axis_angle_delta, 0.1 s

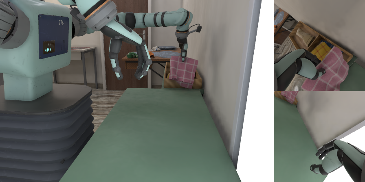R 404 -237 202, 0 0 -100, 91 41 0, 26, tips 12 20 104, 18 59 105, 3 59 105. L 559 396 140, -3 -35 -94, -7 -93 35, 0, tips 13 -35 103, 18 -47 105, 4 -47 104. Base. Camera 489 -668 297, -15 95 -29, 99 15 -1

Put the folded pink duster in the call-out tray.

right position: 0.0 0.0 0.0; gripper: 2.6; thumb: 0.0 0.0 0.0
left position: -0.1 1.2 -0.2; rotation: -0.45 -0.01 0.89 1.1; thumb: 0.1 -1.1 -0.4; index: -0.1 0.8 -0.3; middle: 0.0 0.3 -0.1
base: 0.0 0.0 0.0
